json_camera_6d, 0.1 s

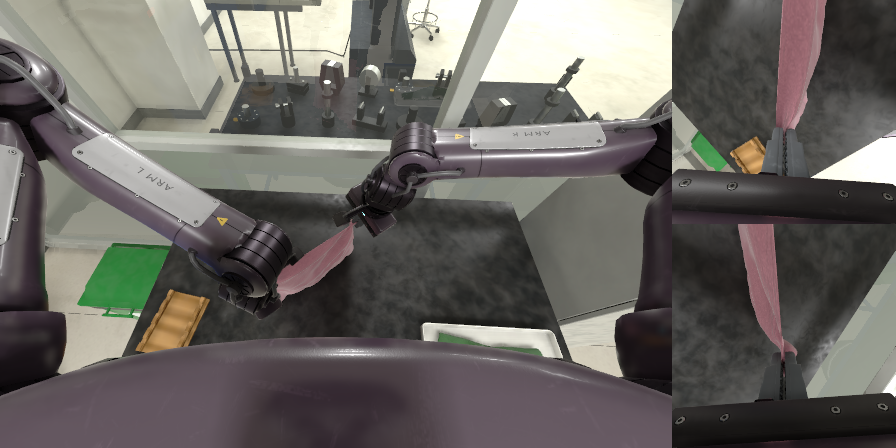R 55 -6 632, -19 27 94, -55 -82 12, 3. L -168 145 568, -19 27 94, 55 82 -12, 2. Base. Head 0 58. Camera 1622, 0 -53 -85
{"right": {"position": [0.055, -0.006, 0.632], "rotation": [-0.809, 0.498, -0.312, -0.554, -0.823, 0.124], "gripper": 0.003}, "left": {"position": [-0.168, 0.145, 0.568], "rotation": [0.811, -0.497, 0.310, 0.552, 0.824, -0.124], "gripper": 0.002}, "base": [0.000, 0.000, 0.000], "head": [0.000, 1.011]}

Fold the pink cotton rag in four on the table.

{"right": {"position": [0.067, 0.010, 0.624], "rotation": [-0.809, 0.500, -0.310, -0.559, -0.817, 0.143], "gripper": 0.005}, "left": {"position": [-0.156, 0.161, 0.561], "rotation": [0.806, -0.500, 0.317, 0.561, 0.816, -0.140], "gripper": 0.000}, "base": [0.000, 0.000, 0.000], "head": [0.001, 1.011]}
